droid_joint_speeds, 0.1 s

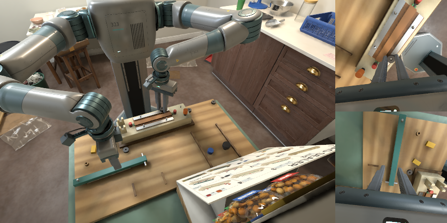R joints 90 35 -90 92 -90 90 -33, 656 -199 132, 0 0 -100, -100 0 0, 40. L joints 100 23 -106 125 90 -75 -126, 446 51 100, 0 0 -100, -74 -67 0, 23. Torso joints 674. Base. Camera 982 -131 688, -63 25 -73, 36 93 0

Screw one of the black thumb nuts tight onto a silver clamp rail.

[0.00, 0.00, 0.00, 0.00, 0.00, 0.00, 0.00, 0.69, 0.03, -0.01, -0.04, -0.01, 0.02, 0.04, -1.05, 1.00, -0.001, 0.000, 0.000, 0.00]
